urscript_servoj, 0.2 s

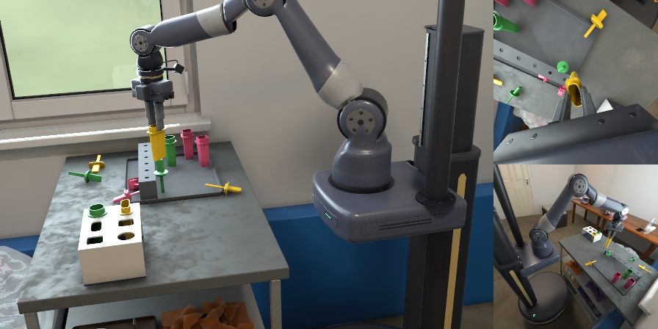R joints 27 43 61 0 76 111, 546 -249 227, 0 0 -100, -67 74 0, 20. Torso joints 519. Base. Camera 588 1259 683, -17 -92 -36, -98 20 -4
servoj([0.4729, 0.7505, 1.0606, -0.0036, 1.3312, 1.9376])
rq_move(209)
set_torso([0.519])
set_base([0.000, 0.000, 0.0000])

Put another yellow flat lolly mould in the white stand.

servoj([0.3787, 0.7623, 1.0392, 0.0025, 1.3391, 1.8999])
rq_move(230)
set_base([0.000, 0.000, -0.0001])
